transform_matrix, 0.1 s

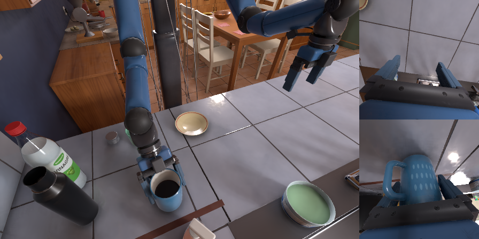R 772 -304 61, 60 9 -79, -13 99 1, 94. L 682 216 238, 0 0 -100, 0 100 0, 94. Camera 989 -322 559, -68 23 -70, 37 93 -5
right matrix: -0.787 -0.134 0.603 0.772 -0.103 0.991 0.086 -0.304 -0.609 0.006 -0.793 0.061; gripper: 0.094
left matrix: -1.000 0.000 -0.001 0.682 0.000 1.000 0.000 0.216 0.001 0.000 -1.000 0.238; gripper: 0.094

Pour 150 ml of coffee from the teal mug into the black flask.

right matrix: -0.786 -0.134 0.603 0.772 -0.103 0.991 0.085 -0.304 -0.609 0.005 -0.793 0.062; gripper: 0.076
left matrix: -1.000 0.000 0.000 0.682 0.000 1.000 0.000 0.216 0.000 0.000 -1.000 0.238
